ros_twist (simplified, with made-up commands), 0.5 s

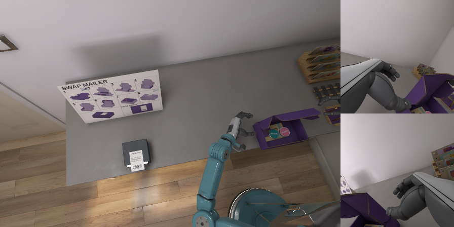R 537 -237 953, 12 93 -34, 99 -13 0, 36, tips 15 22 125, 21 72 126, 4 72 125. L 568 128 950, -12 -93 -35, -98 16 -9, 62, tips 15 -8 125, 21 -85 125, 4 -86 126. Base. Camera 412 571 1812, 34 -11 -93, -30 -95 0

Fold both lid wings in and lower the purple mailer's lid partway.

right_twist: {linear: {x: -0.001, y: 0.001, z: 0.000}, angular: {x: 0.00, y: 0.00, z: 0.00}}
right_gripper: {position: 0.035}
right_thumb: {thumb_x: 0.000, thumb_y: 0.000, thumb_z: 0.000}
right_index: {index_x: 0.000, index_y: 0.000, index_z: 0.000}
right_middle: {middle_x: 0.000, middle_y: 0.000, middle_z: 0.000}
left_twist: {linear: {x: 0.009, y: -0.017, z: 0.000}, angular: {x: -0.01, y: 0.00, z: 0.02}}
left_gripper: {position: 0.060}
left_thumb: {thumb_x: 0.000, thumb_y: -0.005, thumb_z: 0.000}
left_index: {index_x: 0.000, index_y: 0.006, index_z: 0.000}
left_middle: {middle_x: 0.000, middle_y: 0.006, middle_z: 0.000}
cmd_vel: {linear: {x: 0.000, y: 0.000}, angular: {z: 0.000}}
